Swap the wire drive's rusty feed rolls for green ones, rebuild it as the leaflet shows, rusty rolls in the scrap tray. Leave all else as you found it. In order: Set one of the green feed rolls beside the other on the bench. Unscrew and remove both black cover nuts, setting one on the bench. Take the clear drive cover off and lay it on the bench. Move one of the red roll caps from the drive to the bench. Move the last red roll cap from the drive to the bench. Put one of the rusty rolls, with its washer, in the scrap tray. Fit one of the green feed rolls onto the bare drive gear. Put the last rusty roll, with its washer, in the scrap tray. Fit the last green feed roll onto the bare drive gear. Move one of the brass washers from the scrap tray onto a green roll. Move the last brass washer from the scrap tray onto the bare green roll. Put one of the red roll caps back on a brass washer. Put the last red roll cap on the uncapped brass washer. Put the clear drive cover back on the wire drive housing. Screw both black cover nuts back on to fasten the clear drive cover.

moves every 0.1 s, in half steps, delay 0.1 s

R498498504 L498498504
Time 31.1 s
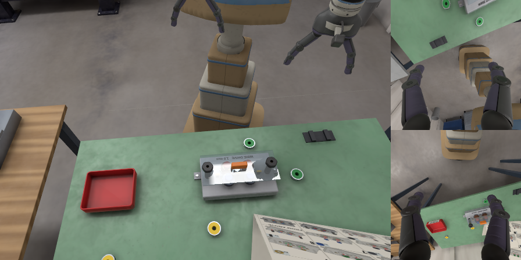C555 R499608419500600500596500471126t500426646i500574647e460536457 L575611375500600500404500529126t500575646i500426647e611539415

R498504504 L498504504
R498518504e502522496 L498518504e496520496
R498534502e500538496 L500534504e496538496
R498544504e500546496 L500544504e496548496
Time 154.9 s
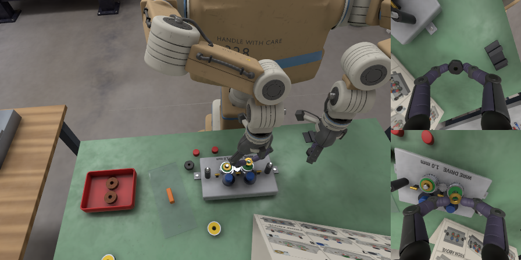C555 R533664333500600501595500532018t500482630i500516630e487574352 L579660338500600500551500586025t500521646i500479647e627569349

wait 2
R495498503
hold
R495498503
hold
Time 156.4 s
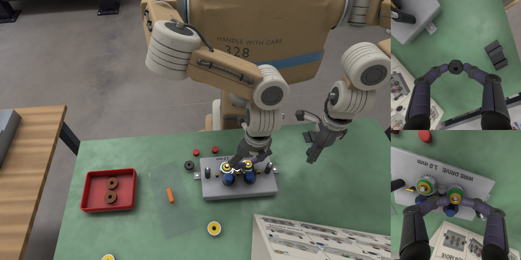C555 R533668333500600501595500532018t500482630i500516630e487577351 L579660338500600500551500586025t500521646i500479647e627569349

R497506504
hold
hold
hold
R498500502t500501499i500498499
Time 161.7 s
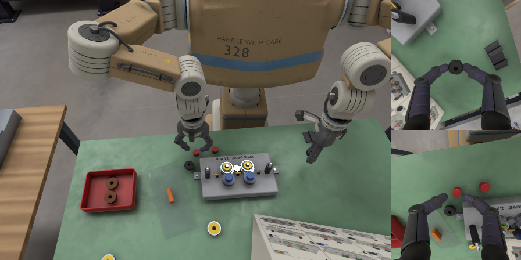C555 R493673351500600500599500489031t500475646i500523646e447577355 L579660338500600500551500586025t500521646i500479647e627569349

hold
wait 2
R504496501
hold
hold
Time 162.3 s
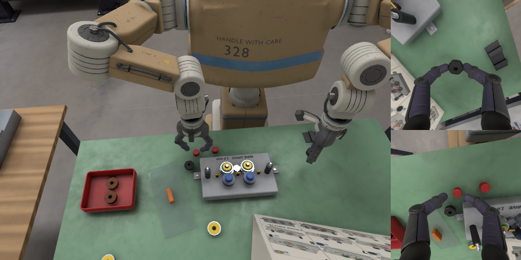C555 R494673351500600500599500489032t500475646i500524646e447578355 L579660338500600500551500586025t500521646i500479647e627569349

hold
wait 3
R502510502
R504520503
R504522503
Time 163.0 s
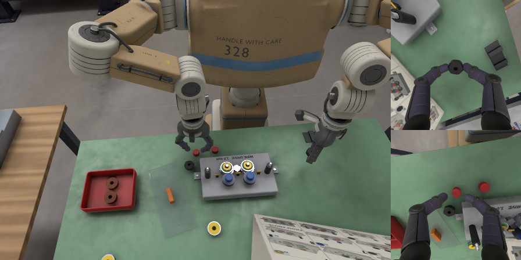C555 R494674351500600500599500489032t500475646i500524646e447578354 L579660338500600500551500586025t500521646i500479647e627569349

R502518502t500505500i500496500
R502508502
Rt500505500i500496500
Rt500505500i500496500
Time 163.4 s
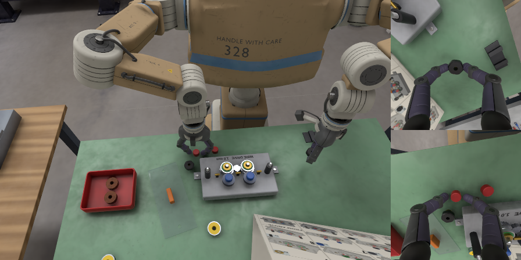C555 R494678351500600500599500489026t500479646i500521646e448581353 L579660338500600500551500586025t500521646i500479647e627569349

Rt500505500i500496500
Rt500505500i500496500
Rt500502499i500497499
Rt500507497i500489496
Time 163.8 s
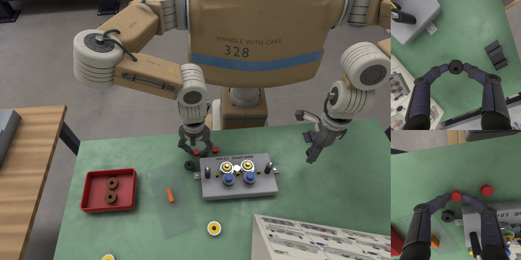C555 R494678351500600500599500489019t500483647i500519647e448581353 L579660338500600500551500586025t500521646i500479647e627569349

Rt500512494i500481492
R500496502t500514494i500479491
R500482502
R500466502
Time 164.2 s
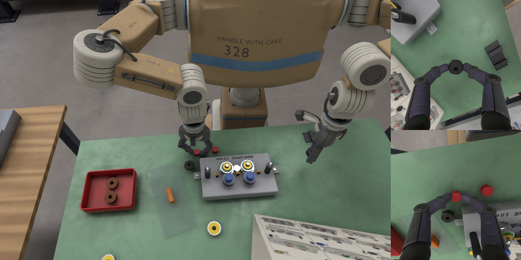C555 R494678351500600500599500489016t500485645i500517646e448581353 L579660338500600500551500586025t500521646i500479647e627569349

R501462504
R501468504
R500480502
hold
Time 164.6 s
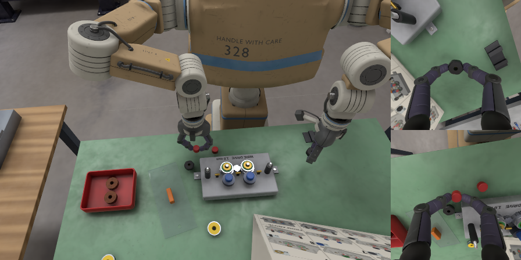C555 R494671352500600500599500489016t500485645i500517646e447577355 L579660338500600500551500586025t500521646i500479647e627569349

hold
hold
R502482500
R507464497
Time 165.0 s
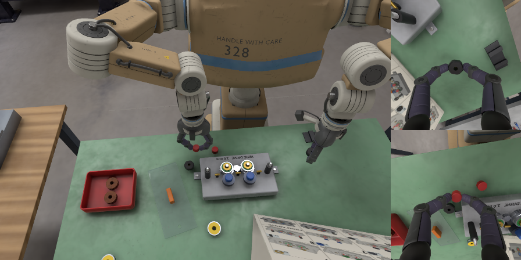C555 R494670351500600500599500489016t500485645i500517646e447576355 L579660338500600500551500586025t500521646i500479647e627569349

R522444485e521460507
R543438468e540456502
R566452449e564472491
R580478439e582494482
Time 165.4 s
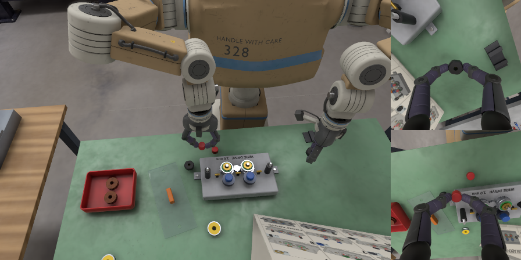C555 R501659346500600500599500489016t500485645i500517646e451569356 L579660338500600500551500586025t500521646i500479647e627569349

R575494440
R562502452
R541508468
R523512483
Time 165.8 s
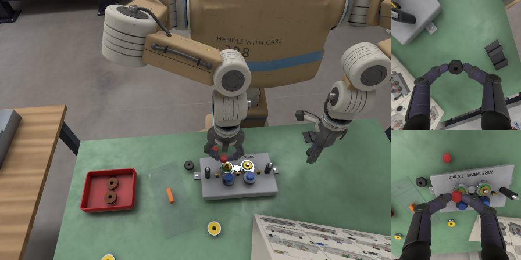C555 R516659334500600501599500489016t500485645i500517646e468568353 L579660338500600500551500586025t500521646i500479647e627569349

hold
R500502500
hold
hold
hold
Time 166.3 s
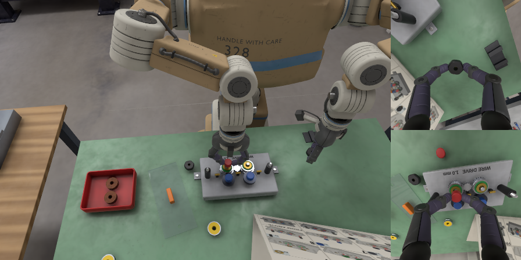C555 R518660332500600500599500489016t500485645i500517646e471570352 L579660338500600500551500586025t500521646i500479647e627569349

hold
hold
R497498504
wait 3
R499504504
R497510504
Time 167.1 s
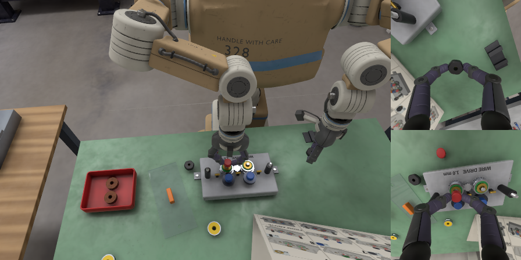C555 R517660332500600500599500489016t500485645i500517646e471570352 L579660338500600500551500586025t500521646i500479647e627569349

R497512504
R500510502
R500508502
R500506502
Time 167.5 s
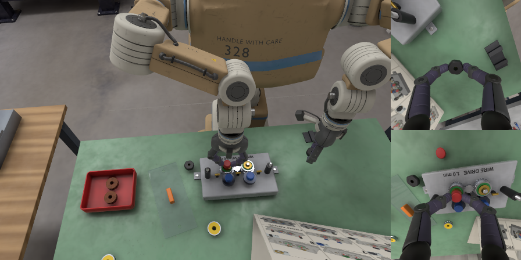C555 R517663332500600500599500489016t500485645i500517646e471572351 L579660338500600500551500586025t500521646i500479647e627569349

hold
hold
hold
R499502504t500520491i500470485
R499506504t500524488i500464480
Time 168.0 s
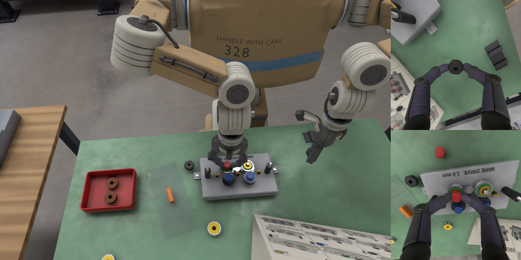C555 R517664332500600500599500489016t500485645i500517646e471573351 L579660338500600500551500586025t500521646i500479647e627569349

R500508502t500525487i500464479
R498510502i500464480
R498512502
R498512502
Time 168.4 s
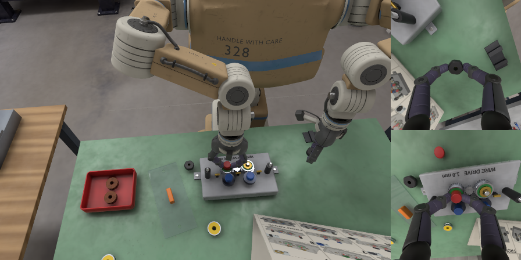C555 R517665332500600500599500489014t500485645i500516645e471574351 L579660338500600500551500586025t500521646i500479647e627569349

R499510504
hold
hold
R497502504t500519492i500472487
R497494504t500513495i500480492
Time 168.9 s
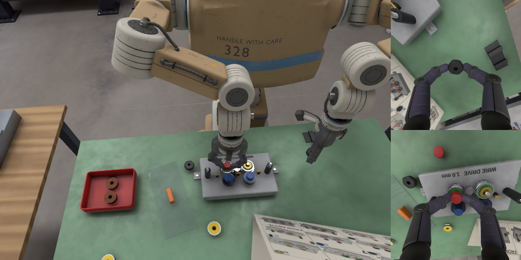C555 R517666332500600500599500489014t500485645i500516645e471574351 L579660338500600500551500586025t500521646i500479647e627569349

R498492502t500509497i500485495
R500490502t500507497i500488496
Rt500506498i500491497
Rt500505499i500493498
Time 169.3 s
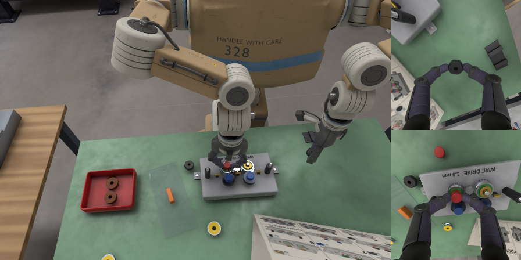C555 R517665332500600500599500489016t500484646i500517646e471573351 L579660338500600500551500586025t500521646i500479647e627569349

Rt500504499i500494498
Rt500503499i500495499
Rt500502499i500496499
Rt500501500i500499500
R497496504t500499500i500501500
Rt500497500i500503500
R500494502t500495499i500505499
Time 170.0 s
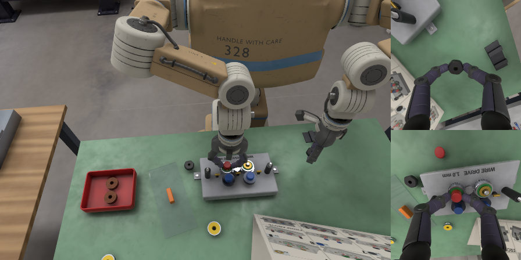C555 R517665332500600500599500489020t500482647i500520647e471573351 L579660338500600500551500586025t500521646i500479647e627569349

R500484502t500493499i500506499
R499472506t500495500i500503500
R493466517500494500500
R487466534500488500500
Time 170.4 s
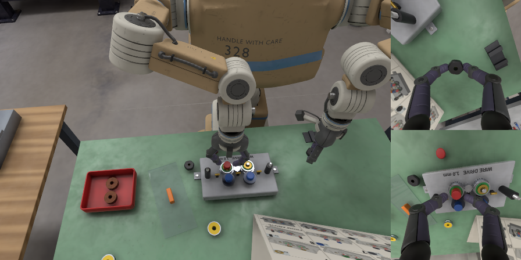C555 R517661333500600500599500489032t500476646i500524646e470571351 L579660338500600500551500586025t500521646i500479647e627569349

R477476561500480500500e470472514
R470494581502474500500e466482511
R472522579502472500500
R478548566502474500500
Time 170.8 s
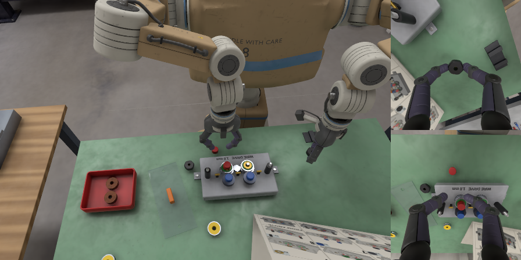C555 R512658346500600500600500505032t500475646i500524647e464566354 L579660338500600500551500586025t500521646i500479647e627569349

R486562542502478500500
R493558521502480500500
R497544510500486500500
R499526506500492500500
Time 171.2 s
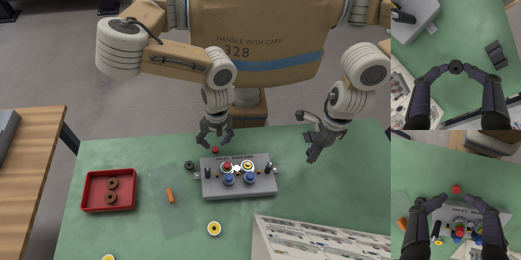C555 R510671353500600501598500521032t500475646i500524647e463574351 L579660338500600500551500586025t500521646i500479647e627569349

R499510504
hold
hold
R500498502
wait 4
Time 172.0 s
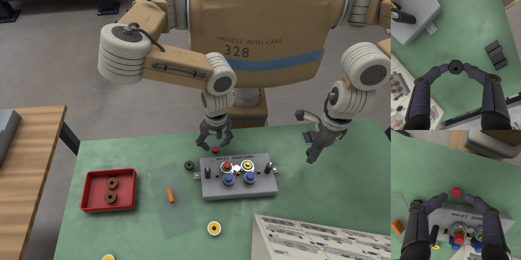C555 R510673354500600501597500523032t500475646i500524647e463577350 L579660338500600500551500586025t500521646i500479647e627569349

R502510502
R502520502
R502520502
R500516502t500506500i500495500
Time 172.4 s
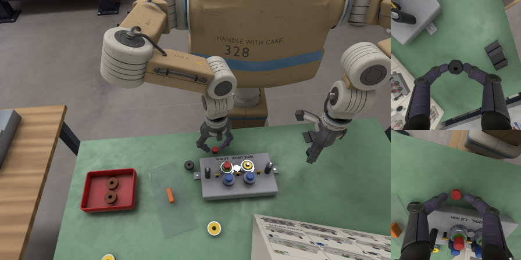C555 R510676354500600501597500523032t500475646i500524647e464579350 L579660338500600500551500586025t500521646i500479647e627569349

hold
R500500502498498500500t500506500i500495500
Rt500506500i500495500
R500498502500500500500t500506500i500495500
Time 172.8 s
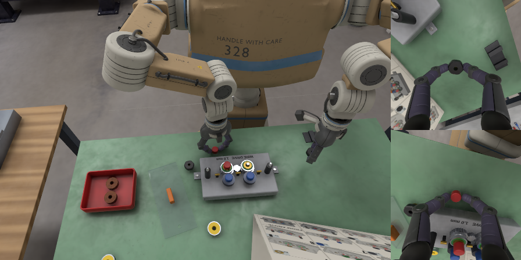C555 R510678354500600500597500524021t500481646i500519647e464580349 L579660338500600500551500586025t500521646i500479647e627569349

Rt500501500i500499500
Rt500505497i500491496
Rt500510495i500483493
Rt500515493i500478490
R499494504t500514494i500480491
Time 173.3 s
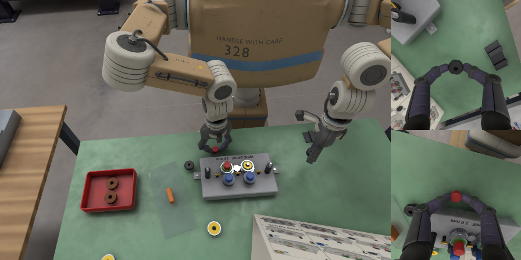C555 R510678353500600501597500524017t500484646i500517646e464580349 L579660338500600500551500586025t500521646i500479647e627569349

R499480504
R500466502i500480492
R500464502
R500468502
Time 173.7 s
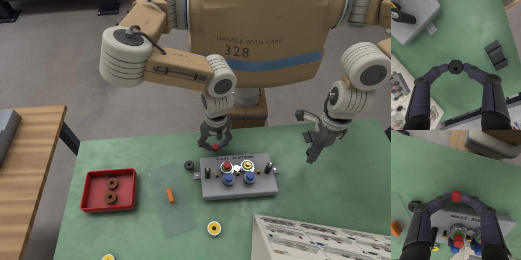C555 R510674354500600500597500524016t500484646i500517646e464578350 L579660338500600500551500586025t500521646i500479647e627569349

R500480502
hold
hold
hold
R502482502
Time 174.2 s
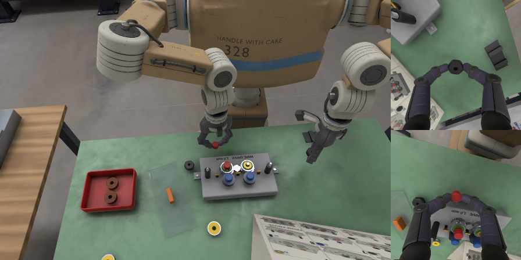C555 R510671354500600500597500524016t500484646i500517646e463575351 L579660338500600500551500586025t500521646i500479647e627569349

R507464497
R523446483e514460512
R542438464
R565452445
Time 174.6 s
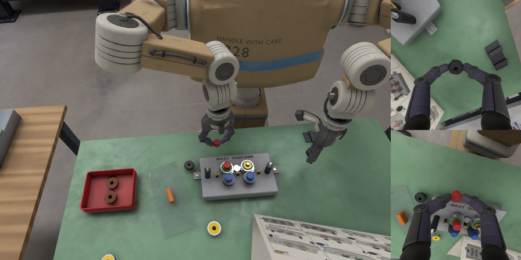C555 R512664352500600500597500524016t500484646i500517646e464570352 L579660338500600500551500586025t500521646i500479647e627569349

R578476435
R574494438
R562504448
R539510467
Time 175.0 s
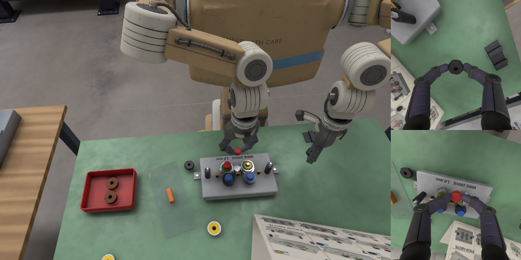C555 R527658339500600501597500524016t500484646i500517646e479568353 L579660338500600500551500586025t500521646i500479647e627569349

R521512483
R507506493
R500500498
hold
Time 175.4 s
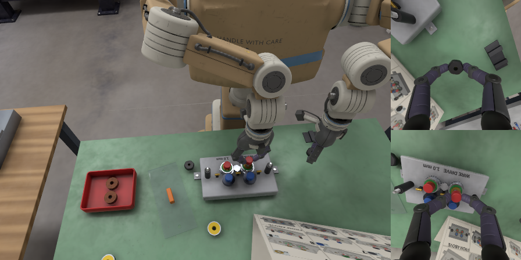C555 R533660333500600501597500524016t500484646i500517646e486570353 L579660338500600500551500586025t500521646i500479647e627569349

hold
R497506504
R497512504
R497512504
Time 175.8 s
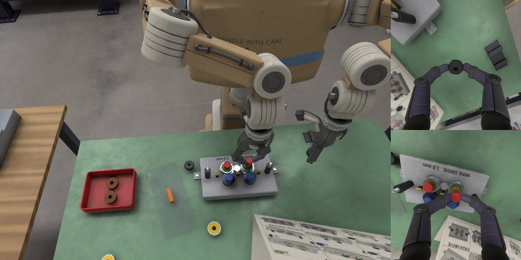C555 R533661333500600501597500524016t500484646i500517646e486571353 L579660338500600500551500586025t500521646i500479647e627569349

R497510504
R497508504
R498506502
R498504502
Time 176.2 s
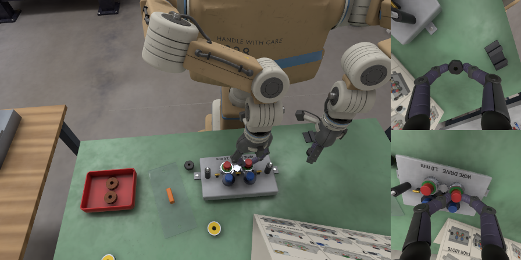C555 R533664333500600501597500524016t500484646i500517646e486573352 L579660338500600500551500586025t500521646i500479647e627569349

hold
hold
hold
R499500504t500520491i500471486
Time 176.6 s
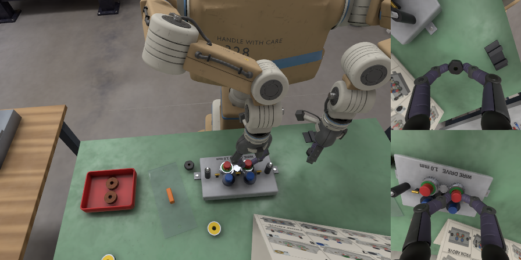C555 R533664333500600501597500524016t500484645i500517646e486573352 L579660338500600500551500586025t500521646i500479647e627569349

R499504504t500525487i500465480
R500508502i500464480
R498512502t500525487
R498512502
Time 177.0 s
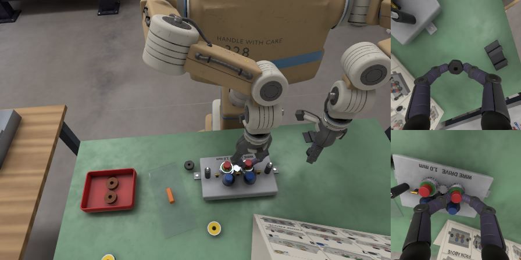C555 R533665333500600501597500524014t500485645i500516645e486574352 L579660338500600500551500586025t500521646i500479647e627569349

R497512504
hold
hold
hold
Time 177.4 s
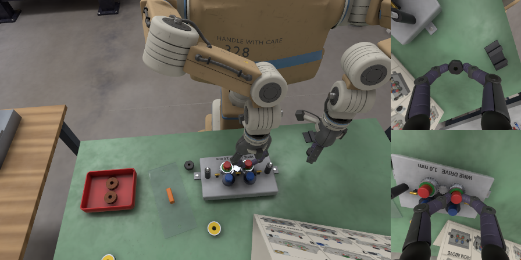C555 R533666333500600500597500524014t500485645i500516645e486574352 L579660338500600500551500586025t500521646i500479647e627569349

R499502504t500519491i500471486
R499496504t500513495i500480492
R500492502t500510497i500485495
R498490502t500507498i500489497
Rt500502500i500497500
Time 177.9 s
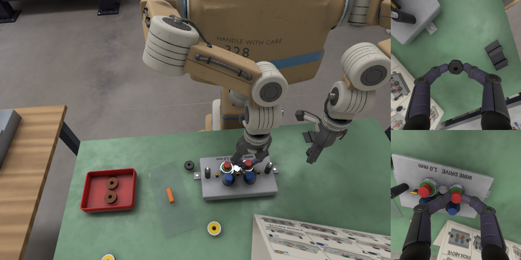C555 R533665333500600501597500524016t500484646i500517646e486574352 L579660338500600500551500586025t500521646i500479647e627569349

Rt500501500i500499500
Ri500498499
Rt500502499
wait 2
Rt500501500i500498500
Rt500500501i500499500
Rt500498500i500502500
R499494504t500496500i500504500
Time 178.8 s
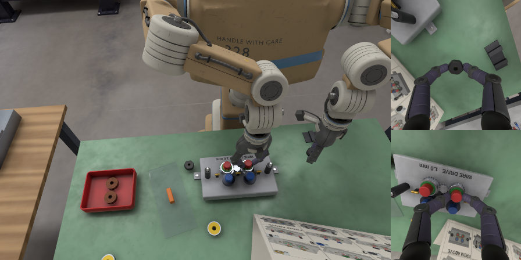C555 R533665333500600501597500524020t500482647i500519647e486574352 L579660338500600500551500586025t500521646i500479647e627569349

R499482504t500492499i500507499
R496468501t500496500i500503500
R478460497i500500499e483470508
R455460487t500501500i500498500
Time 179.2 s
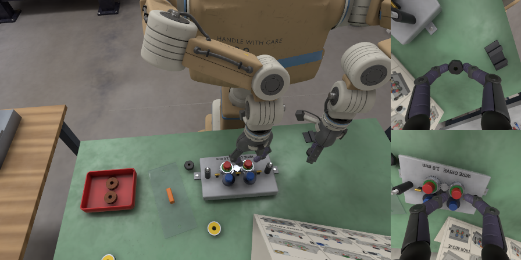C555 R532660333500600500597500524031t500476646i500524647e486572353 L579660338500600500551500586025t500521646i500479647e627569349

R424470479500498500500
R399484469500496500500
R386494465500494500500
R388502467
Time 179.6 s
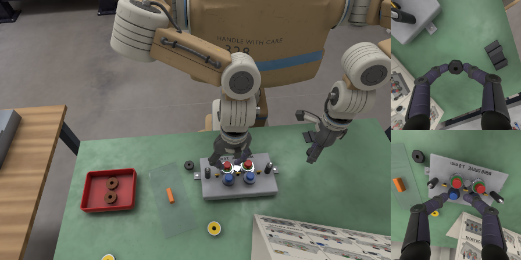C555 R515656327500600500597500526028t500477646i500522647e473566353 L579660338500600500551500586025t500521646i500479647e627569349

R388508467500496502500
R392512468500496502500e444504510
R393520468500496502500
R399530469500496500500
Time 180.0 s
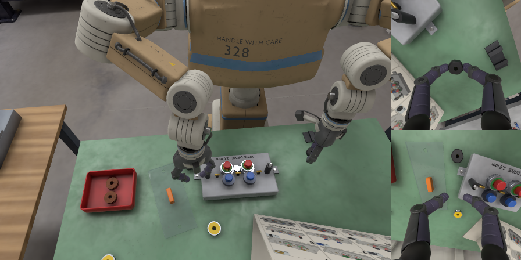C555 R491658320500600500596500529028t500477646i500522647e456567355 L579660338500600500551500586025t500521646i500479647e627569349

R421542476500496500500
R444548484e477542493
R467540491498498502500e487540490
R486528498
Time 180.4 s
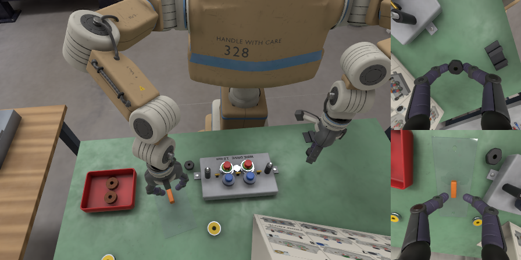C555 R475668314501600501595499531028t500477646i500522647e448573356 L579660338500600500551500586025t500521646i500479647e627569349

R500514502
hold
hold
hold
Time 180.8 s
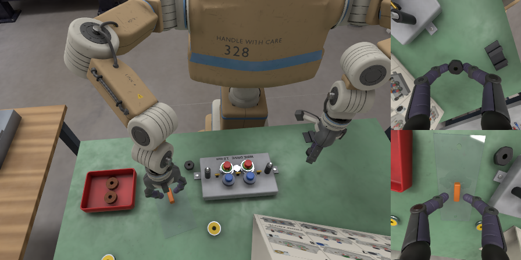C555 R475671314500600500595500532028t500477646i500522647e447576355 L579660338500600500551500586025t500521646i500479647e627569349

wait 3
R502496502
hold
R502496502
hold
hold
R502506502
R501514504
R503520505
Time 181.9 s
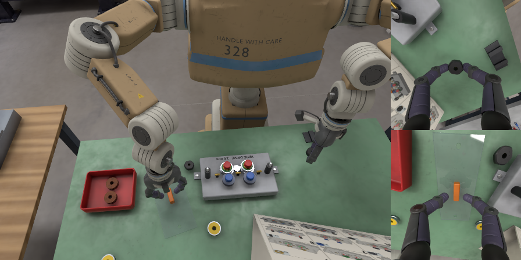C555 R475671314500600500595500532028t500477646i500522647e447577355 L579660338500600500551500586025t500521646i500479647e627569349

R503522505
R501518504
R499512504t500506500i500495500
hold
